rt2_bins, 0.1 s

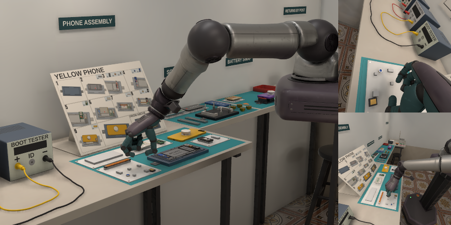R 550 65 40, 0 -1 -100, 84 54 -1, 17, tips 17 25 106, 17 71 107, 6 43 74, -10 40 66, -21 39 59. Camera 58 1382 525, 28 -93 -24, -96 -29 0

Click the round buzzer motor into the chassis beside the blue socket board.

0 131 138 125 129 128 149 222 127 126 128 127 130 128 128 128 128 128 128 128 127 128 128
